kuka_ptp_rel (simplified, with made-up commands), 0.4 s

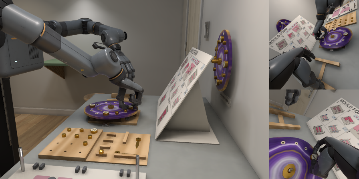R joints 91 60 -108 109 61 -28 49, 607 -75 29, 0 -1 -100, 78 62 0, 8, tips 17 29 108, 25 61 109, 6 45 63, -13 42 57. L joints 67 87 -70 115 -89 43 -173, 507 156 101, -1 0 -100, -80 60 0, 82, tips 17 3 124, 28 -96 124, 6 -96 125, -17 -96 121. Torso joints 626. Base. Camera 765 -876 313, -17 95 -25, 98 18 0

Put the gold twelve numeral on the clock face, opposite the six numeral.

R: PTP_REL {A1 0.01, A2 -0.12, A3 0.04, A4 -0.05, A5 -0.02, A6 -0.07, A7 0.07}
R: GRIP(10.3)
R: SET_thumb({thumb_x -2.3, thumb_y -12.9, thumb_z 4.8})
R: SET_index({index_x 1.0, index_y 13.3, index_z 6.8})
L: PTP_REL {A1 -0.03, A2 0.04, A3 0.00, A4 0.00, A5 0.05, A6 -0.03, A7 -0.06}
